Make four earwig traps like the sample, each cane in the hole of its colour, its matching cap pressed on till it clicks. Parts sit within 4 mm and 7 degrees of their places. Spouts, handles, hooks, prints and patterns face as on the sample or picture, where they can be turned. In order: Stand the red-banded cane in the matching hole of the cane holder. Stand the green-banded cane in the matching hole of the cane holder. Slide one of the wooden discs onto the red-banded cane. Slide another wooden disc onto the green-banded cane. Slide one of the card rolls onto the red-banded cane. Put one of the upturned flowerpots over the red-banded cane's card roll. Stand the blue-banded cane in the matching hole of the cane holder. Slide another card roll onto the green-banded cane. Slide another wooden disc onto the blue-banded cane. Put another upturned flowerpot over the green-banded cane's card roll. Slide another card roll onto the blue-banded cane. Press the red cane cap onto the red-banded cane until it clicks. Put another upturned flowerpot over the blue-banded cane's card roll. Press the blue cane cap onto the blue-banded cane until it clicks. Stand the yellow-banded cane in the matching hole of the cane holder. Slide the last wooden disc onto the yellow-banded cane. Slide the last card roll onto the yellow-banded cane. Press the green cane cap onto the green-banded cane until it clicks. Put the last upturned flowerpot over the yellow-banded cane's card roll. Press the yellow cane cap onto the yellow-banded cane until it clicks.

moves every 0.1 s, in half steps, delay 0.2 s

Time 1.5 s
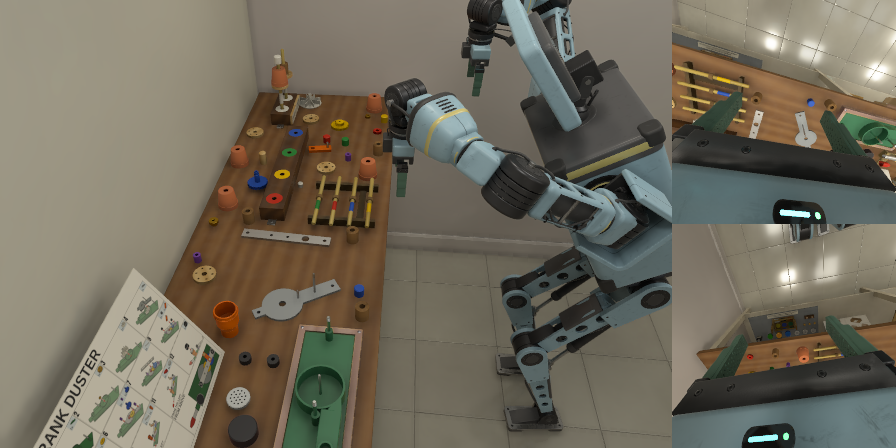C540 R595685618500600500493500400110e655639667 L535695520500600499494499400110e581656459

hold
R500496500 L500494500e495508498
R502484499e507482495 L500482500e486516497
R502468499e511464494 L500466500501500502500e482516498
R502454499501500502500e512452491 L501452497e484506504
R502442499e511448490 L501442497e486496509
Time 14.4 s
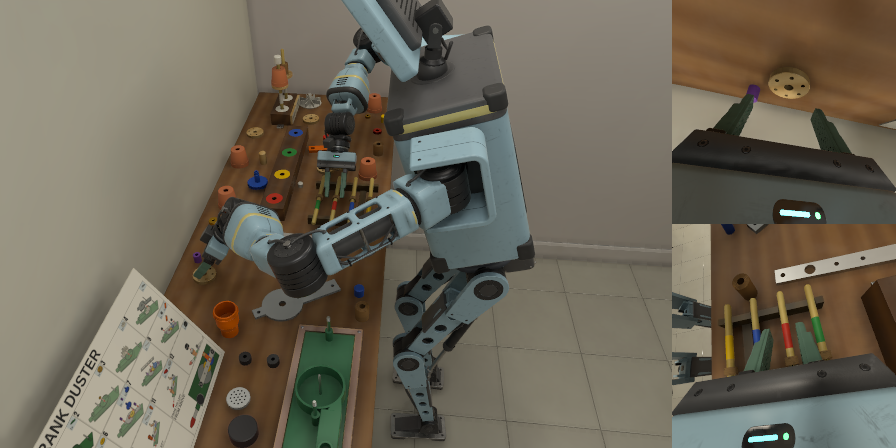C540 R494749570491571430401500513033e525675672 L408751508443582507488500401081e478686439

R500538500e498526494
R500526500
R500512500
hold
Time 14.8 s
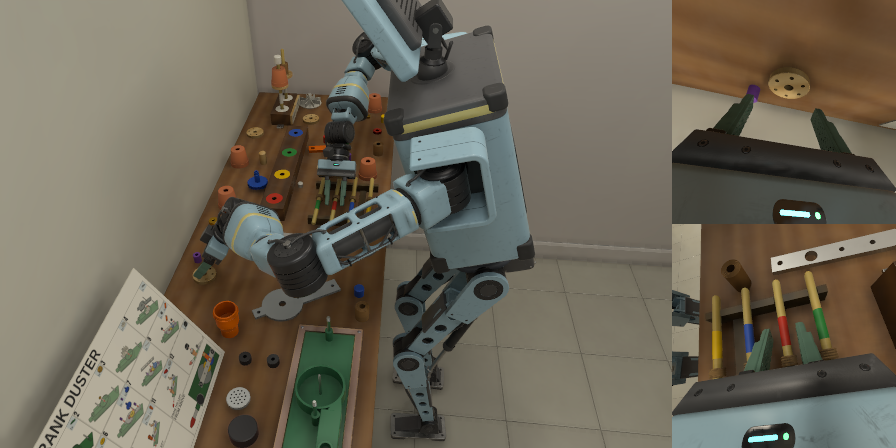C540 R494756570491571430401500513033e525681671 L408751508443582507488500401081e478686439

hold
R500500500500498500467
hold
hold
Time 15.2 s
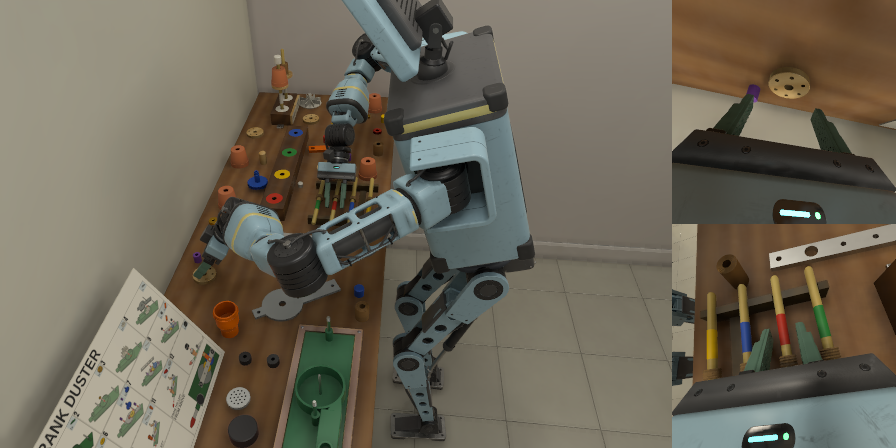C540 R494757570492571430401500512025e525681671 L408751508443582507488500401081e478686439

hold
hold
hold
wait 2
R500488500
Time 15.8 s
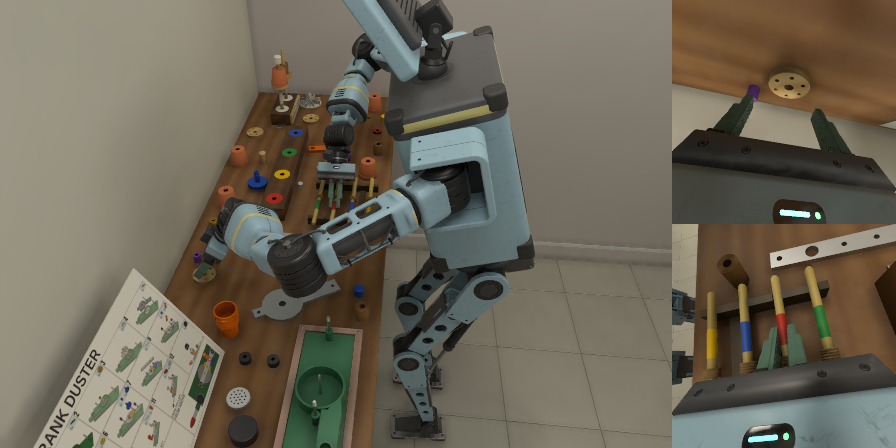C540 R494757570492571430401500512011e525681671 L408751508443582507488500401081e478686439

R500474500
R501466502504498499500
R501466502508494499500
R499470503515488499500
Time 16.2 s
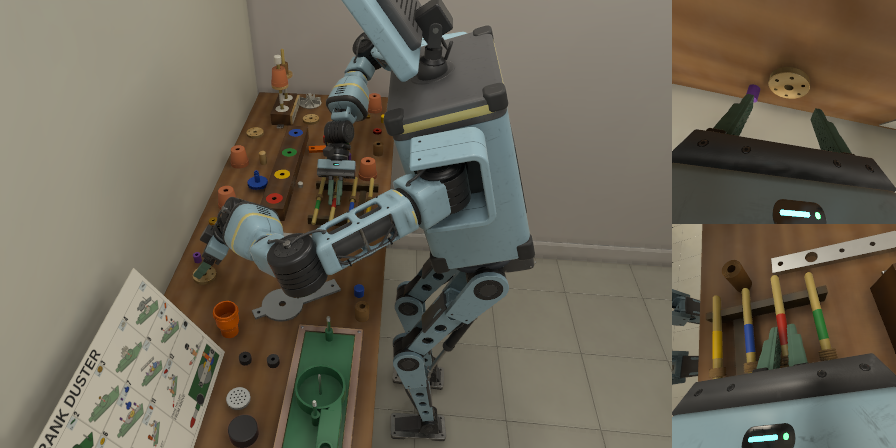C540 R494753570492571430401500511011e525678672 L408751508443582507488500401081e478686439

R496474501521482499500
R492476503525478499500
R491476503528476500500e453458471
R487474505530476502500
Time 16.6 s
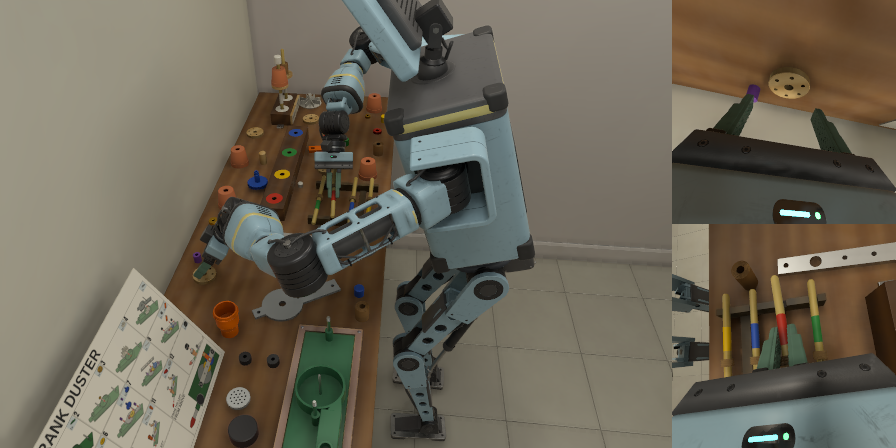C540 R494747571500580441400500499011e520672669 L408751508443582507488500401081e478686439

R484474504530476502500
R482476504529476504500
R482476504528476507500
R481474505528478507500
